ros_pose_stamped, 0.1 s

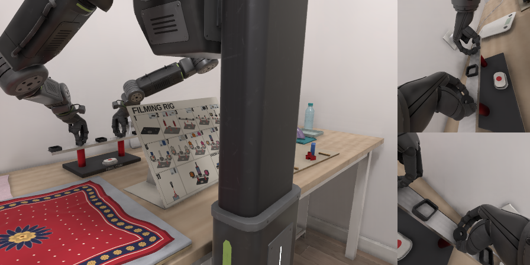R 593 -97 111, 0 0 -100, 100 -2 0, 23, tips 7 21 104, 21 56 105, 5 56 105, -8 36 47, -18 35 43. L 586 71 111, 0 0 -100, -63 78 0, 22, tips 21 -22 104, 19 -57 105, 3 -56 105, -9 -36 47, -18 -35 43. Base. Camera -362 472 356, 66 -72 -22, -74 -67 1
right_pose: {position: {x: 0.5929, y: -0.0966, z: 0.1114}, orientation: {x: -0.715, y: -0.699, z: 0.000, w: 0.003}}
right_gripper: {position: 0.0230}
right_thumb: {thumb_x: 0.0067, thumb_y: 0.0206, thumb_z: 0.1042}
right_index: {index_x: 0.0207, index_y: 0.0560, index_z: 0.1053}
right_middle: {middle_x: 0.0050, middle_y: 0.0565, middle_z: 0.1050}
right_ring: {ring_x: -0.0085, ring_y: 0.0358, ring_z: 0.0466}
right_little: {little_x: -0.0182, little_y: 0.0348, little_z: 0.0426}
left_pose: {position: {x: 0.5861, y: 0.0710, z: 0.1115}, orientation: {x: -0.332, y: 0.943, z: -0.002, w: 0.000}}
left_gripper: {position: 0.0216}
left_thumb: {thumb_x: 0.0205, thumb_y: -0.0224, thumb_z: 0.1040}
left_index: {index_x: 0.0193, index_y: -0.0570, index_z: 0.1049}
left_middle: {middle_x: 0.0032, middle_y: -0.0563, middle_z: 0.1047}
left_ring: {ring_x: -0.0089, ring_y: -0.0361, ring_z: 0.0468}
left_little: {little_x: -0.0183, little_y: -0.0349, little_z: 0.0426}
base: {forward: 0.0000, left: 0.0000, turn_left: 0.000}

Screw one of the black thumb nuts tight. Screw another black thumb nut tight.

right_pose: {position: {x: 0.5927, y: -0.0964, z: 0.1116}, orientation: {x: -0.614, y: -0.789, z: 0.000, w: 0.003}}
right_gripper: {position: 0.0270}
right_thumb: {thumb_x: 0.0077, thumb_y: 0.0186, thumb_z: 0.1041}
right_index: {index_x: 0.0207, index_y: 0.0590, index_z: 0.1053}
right_middle: {middle_x: 0.0050, middle_y: 0.0595, middle_z: 0.1050}
right_ring: {ring_x: -0.0090, ring_y: 0.0353, ring_z: 0.0471}
right_little: {little_x: -0.0177, little_y: 0.0344, little_z: 0.0430}
left_pose: {position: {x: 0.5852, y: 0.0720, z: 0.1116}, orientation: {x: -0.456, y: 0.890, z: 0.003, w: -0.002}}
left_gripper: {position: 0.0256}
left_thumb: {thumb_x: 0.0195, thumb_y: -0.0204, thumb_z: 0.1040}
left_index: {index_x: 0.0193, index_y: -0.0600, index_z: 0.1049}
left_middle: {middle_x: 0.0032, middle_y: -0.0593, middle_z: 0.1046}
left_ring: {ring_x: -0.0091, ring_y: -0.0363, ring_z: 0.0465}
left_little: {little_x: -0.0178, little_y: -0.0345, little_z: 0.0429}
base: {forward: -0.0001, left: -0.0001, turn_left: 0.001}
